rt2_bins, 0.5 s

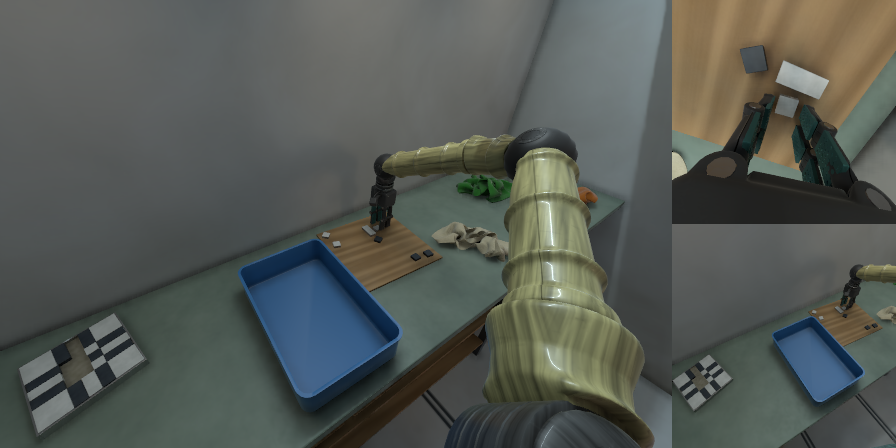R 768 -709 44, 1 0 -100, 100 3 1, 36. Base. Camera 122 -55 707, 66 -45 -60, -57 -82 0

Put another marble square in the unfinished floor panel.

0 128 127 122 128 128 128 174 128 128 128
